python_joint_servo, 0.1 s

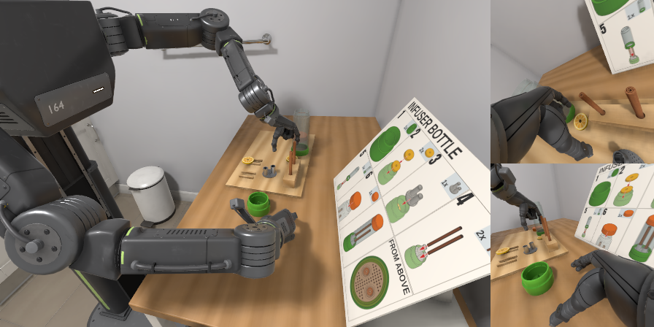R joints 37 12 -31 52 83 -64 -23, 550 -26 36, -43 57 -70, 80 60 0, 81, tips 13 -8 104, 20 86 105, 5 86 105, -8 34 55, -18 33 50. L joints 90 42 -123 96 44 -65 112, 565 256 89, 0 0 -100, -81 -59 1, 48, tips 13 2 104, 12 -81 104, 6 -36 62, -8 -33 55, -18 -33 50. Torso joints 785. Base. Camera 621 -419 471, -24 80 -55, 97 23 -8
right.servo_j([0.651, 0.206, -0.547, 0.907, 1.456, -1.123, -0.393])
right.gripper.move(0.081)
right.move_thumb(0.013, -0.008, 0.104)
right.move_index(0.020, 0.086, 0.105)
right.move_middle(0.005, 0.086, 0.105)
right.move_ring(-0.008, 0.034, 0.055)
right.move_little(-0.018, 0.033, 0.050)
left.servo_j([1.564, 0.724, -2.143, 1.676, 0.776, -1.138, 1.961])
left.gripper.move(0.048)
left.move_thumb(0.013, 0.002, 0.104)
left.move_index(0.012, -0.081, 0.104)
left.move_middle(0.006, -0.036, 0.062)
left.move_ring(-0.008, -0.033, 0.055)
left.move_little(-0.018, -0.033, 0.050)
torso.move(0.785)
base.move(0.000, 0.000, 0.000)

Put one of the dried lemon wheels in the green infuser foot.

right.servo_j([0.651, 0.206, -0.547, 0.906, 1.457, -1.123, -0.394])
right.move_ring(-0.009, 0.034, 0.056)
left.servo_j([1.534, 0.713, -2.150, 1.594, 0.762, -1.072, 1.926])
